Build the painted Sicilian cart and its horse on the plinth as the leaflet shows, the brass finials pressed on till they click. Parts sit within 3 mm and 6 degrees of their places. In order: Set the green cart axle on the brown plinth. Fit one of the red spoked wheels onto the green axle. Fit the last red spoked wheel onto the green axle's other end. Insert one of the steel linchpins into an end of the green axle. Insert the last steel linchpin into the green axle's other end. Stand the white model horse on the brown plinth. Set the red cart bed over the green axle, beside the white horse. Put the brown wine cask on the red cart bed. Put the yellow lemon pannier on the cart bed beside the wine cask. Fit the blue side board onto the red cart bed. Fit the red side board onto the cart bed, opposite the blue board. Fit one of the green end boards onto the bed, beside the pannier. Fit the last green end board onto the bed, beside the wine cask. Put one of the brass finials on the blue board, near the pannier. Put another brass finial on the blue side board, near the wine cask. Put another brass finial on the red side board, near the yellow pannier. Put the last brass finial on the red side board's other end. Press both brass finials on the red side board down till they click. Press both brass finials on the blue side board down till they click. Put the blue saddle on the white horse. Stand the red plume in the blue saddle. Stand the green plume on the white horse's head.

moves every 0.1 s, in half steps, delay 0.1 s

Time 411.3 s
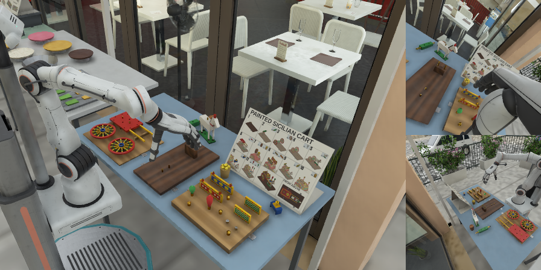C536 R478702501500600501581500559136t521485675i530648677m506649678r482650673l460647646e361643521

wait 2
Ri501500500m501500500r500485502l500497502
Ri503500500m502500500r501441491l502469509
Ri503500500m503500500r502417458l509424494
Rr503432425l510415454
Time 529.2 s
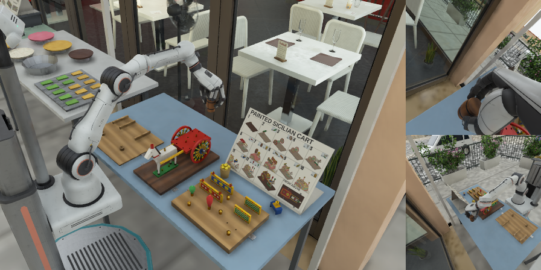C536 R517727629500600501593500463039t522535676i534596678m509596678r485561579l469559572e418661555

R467490406499494502500
R467490406500494500500
R467490406
R468490404497496501500
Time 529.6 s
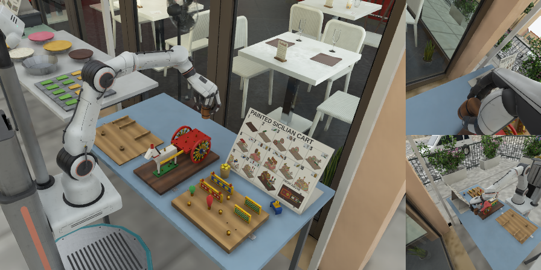C536 R510725609500600502595500468039t522535676i534596678m509596678r485561579l469559572e406648538

R468490404497494501500
R467490406497494501500
R468494410497496501500
R476512434
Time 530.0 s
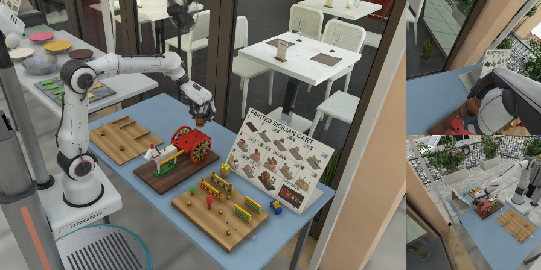C536 R503723588500600501596500472039t522535676i534596678m509596678r485561579l469559572e394642523

R487526464500498500500
R495520485
R498506495497500501500
hold
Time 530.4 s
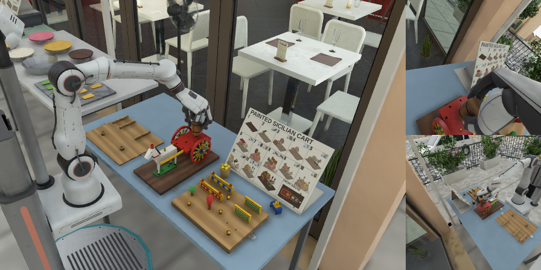C536 R500727579500600502597500474039t522535676i534596678m509596678r485561579l469559572e388641517

hold
R500500500
R500504500
R500508500
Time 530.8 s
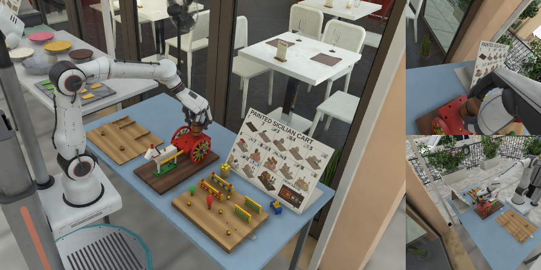C536 R500727579500600500597500474039t522535676i534596678m509596678r485561579l469559572e389641517

R501510498
R499512497
R499512497
R498512499
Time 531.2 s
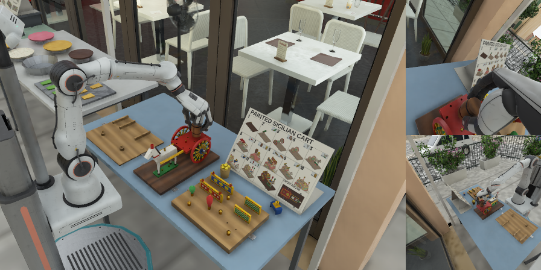C536 R500730579500600500597500474039t522535676i534596678m509596678r485561579l469559572e389641518

R500512500
hold
R499502497
hold
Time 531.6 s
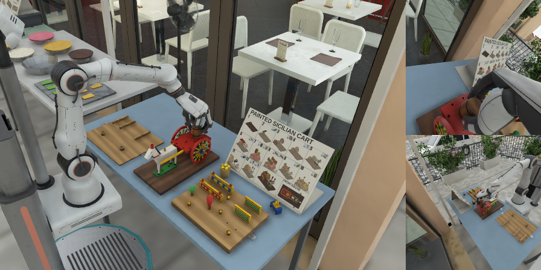C536 R500732579500600500597500474039t522535676i534596678m509596678r485561579l469559572e390641518

hold
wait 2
R499500497499500502500t501512497i499494498m500494498
Rt499500500i500499500m500499500
R500500500t500499500i500501500m500501500
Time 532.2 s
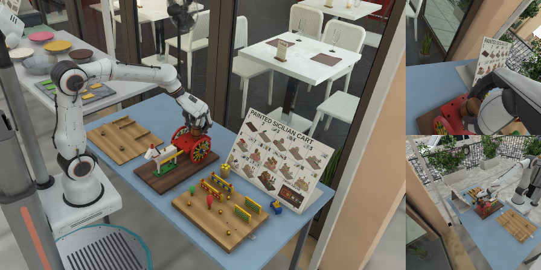C536 R500732579499600500597501474039t522535676i534596678m509596678r485561579l469559572e390641518

Rt500499500i500502500m500502500
Rt500499500i500502500m500502500
Rt500498500i500503500m500503500
Rt500492500i500508500m500509500r500497504l501498504
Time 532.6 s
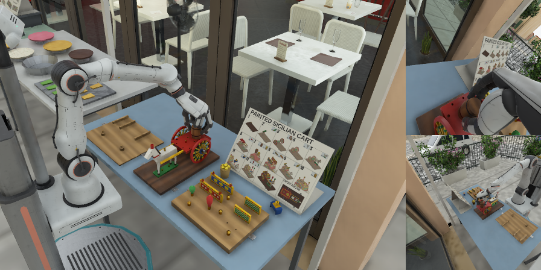C536 R500733579499600500597501474044t522533677i534598678m509598678r485561579l469559572e390641518

Ri500508500r501496505l500498504
Rt500495500r500498509l501497508
Rt500499500r500500506l501499505
Rr500500504l501500504
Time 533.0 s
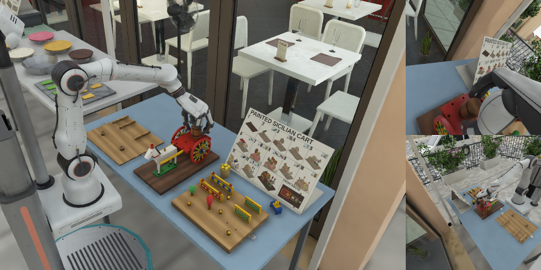C536 R500733579499600500597501474060t521525677i534606678m509607678r486558586l469557577e390641518

Rr500500503l501500502
R499488497r500500503l500500502
R499472497r500500503l500500502
R501454498r500500502l500500502
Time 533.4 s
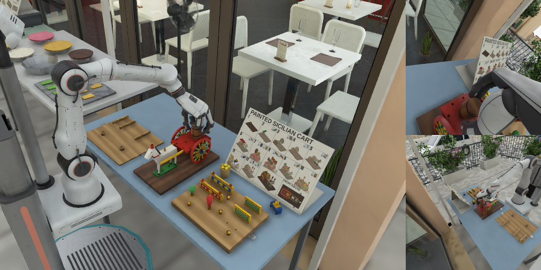C536 R500732579499600500597501474060t521525677i534607678m509607678r486558591l469556582e390641518

R501442496r500499502
R515446480500498500500t500498500i500503500m500502500l501499501
R539462456
R556488437500496500500t500499500
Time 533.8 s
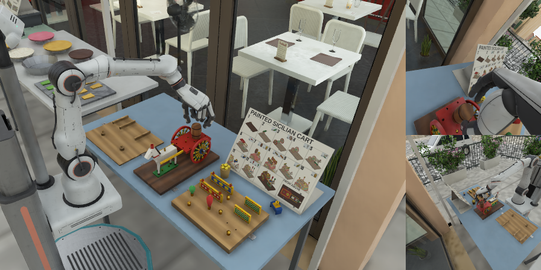C536 R501721577499600500597501475061t521525677i534607678m509607678r486557594l469556584e388641517

R562512431500494500500
R560528430501494498500
R560534430501494498500
R558538431501494498500
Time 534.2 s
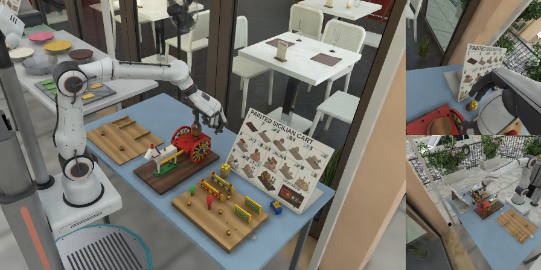C536 R514722563498600500598502479064t521524677i534609678m509609678r486557594l470555584e391641517

R557544435
R553556440499496497500
R546568446499496497500
R537570456
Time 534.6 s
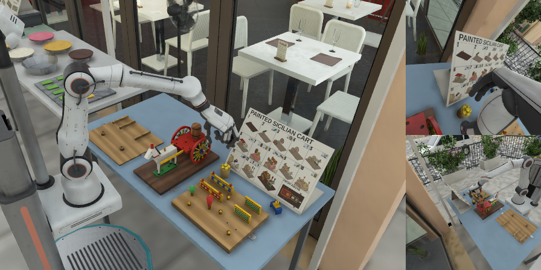C536 R527732550498600501598502483064t521524677i534609678m509609678r486557594l470555584e399642517

R526560467501498496500
R515538480
R505516491
R501502498499500497500
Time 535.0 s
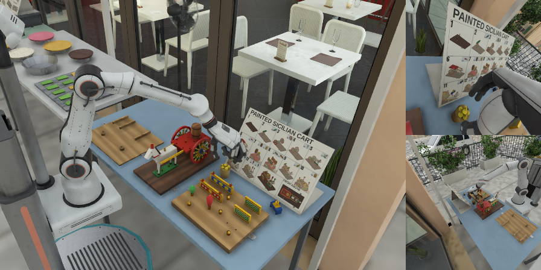C536 R534745542498600501599502485064t521524677i534609678m509609678r486557594l470555584e407644517

hold
hold
R498512499
R498526499
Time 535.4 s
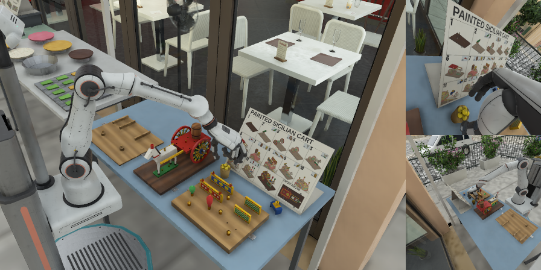C536 R534745542499600501599501485064t521524677i534609678m509609678r486557594l470555584e407644517

R498538499
R498542499
R498542499
R498536499
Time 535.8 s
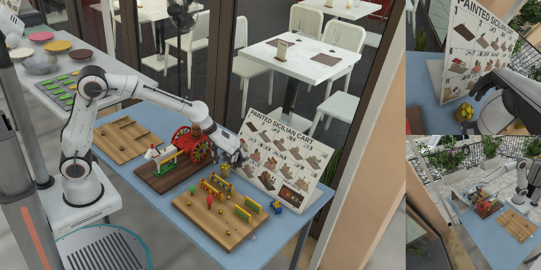C536 R534753542499600501599501485064t521524677i534609678m509609678r486557594l470555584e410645518

R498528499
R498520499
R498510499
R498502499
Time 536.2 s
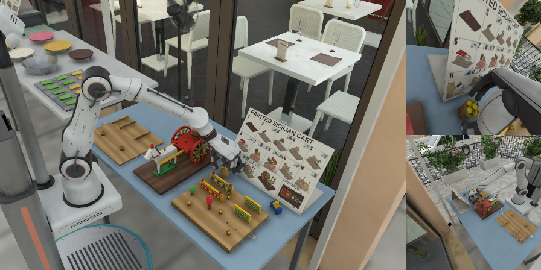C536 R534760542499600501599501485064t521524677i534609678m509609678r486557594l470555584e412646519

hold
Rt500503500i499497500m500497500
Rt500506500i499495500m500494500
Ri500495500
Rt500504500i500496500m500494500
